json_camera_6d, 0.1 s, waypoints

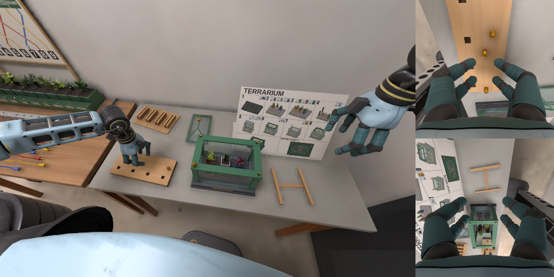R 351 1 392, 0 60 80, -15 79 -60, 60, tips 19 -38 131, 19 38 131, -19 38 131, -19 -38 131. L -275 78 620, 0 60 80, 25 -78 58, 29, tips 19 23 131, 19 -23 131, -19 -23 131, -19 22 131. Base. Head 15 53. Camera 635, 0 -60 -80
{"right": {"position": [0.351, 0.001, 0.392], "rotation": [0.989, 0.118, -0.090, -0.149, 0.789, -0.596], "gripper": 0.060, "thumb": [0.019, -0.038, 0.131], "index": [0.019, 0.038, 0.131], "middle": [-0.019, 0.038, 0.131], "ring": [-0.019, -0.038, 0.131]}, "left": {"position": [-0.275, 0.078, 0.620], "rotation": [-0.969, -0.200, 0.144, 0.246, -0.776, 0.581], "gripper": 0.029, "thumb": [0.019, 0.023, 0.131], "index": [0.019, -0.023, 0.131], "middle": [-0.019, -0.023, 0.131], "ring": [-0.019, 0.022, 0.131]}, "base": [0.000, 0.000, 0.000], "head": [0.259, 0.925]}

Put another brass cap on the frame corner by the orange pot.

{"right": {"position": [0.351, 0.001, 0.392], "rotation": [0.990, 0.109, -0.085, -0.138, 0.794, -0.592], "gripper": 0.060, "thumb": [0.019, -0.038, 0.131], "index": [0.019, 0.038, 0.131], "middle": [-0.019, 0.038, 0.131], "ring": [-0.019, -0.038, 0.131]}, "left": {"position": [-0.274, 0.090, 0.635], "rotation": [-0.969, -0.196, 0.149, 0.247, -0.776, 0.580], "gripper": 0.030, "thumb": [0.019, 0.023, 0.131], "index": [0.019, -0.024, 0.131], "middle": [-0.019, -0.022, 0.131], "ring": [-0.019, 0.021, 0.131]}, "base": [0.000, 0.000, 0.000], "head": [0.250, 0.924]}
